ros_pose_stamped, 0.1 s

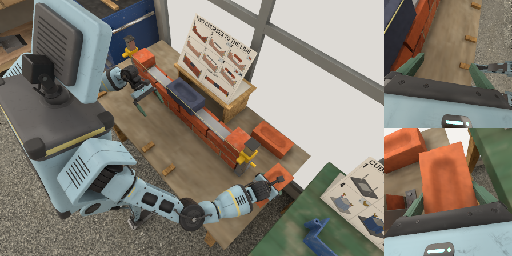R 591 -628 96, 65 -6 -75, -9 -100 0, 102. L 407 45 209, 5 -70 -71, -100 -7 0, 110. Base. Camera 75 -637 1191, 35 39 -85, 74 -67 0
right_pose: {position: {x: 0.5915, y: -0.6278, z: 0.0957}, orientation: {x: 0.936, y: -0.042, z: 0.350, w: 0.015}}
right_gripper: {position: 0.1024}
left_pose: {position: {x: 0.4067, y: 0.0447, z: 0.2086}, orientation: {x: 0.674, y: -0.632, z: 0.279, w: 0.259}}
left_gripper: {position: 0.1100}
base: {forward: 0.0000, left: 0.0000, turn_left: 0.000}

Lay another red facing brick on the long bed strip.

right_pose: {position: {x: 0.5914, y: -0.6278, z: 0.1516}, orientation: {x: 0.933, y: -0.041, z: 0.357, w: 0.016}}
right_gripper: {position: 0.0890}
left_pose: {position: {x: 0.4051, y: 0.0460, z: 0.2076}, orientation: {x: 0.674, y: -0.632, z: 0.280, w: 0.260}}
base: {forward: -0.0001, left: 0.0000, turn_left: 0.000}
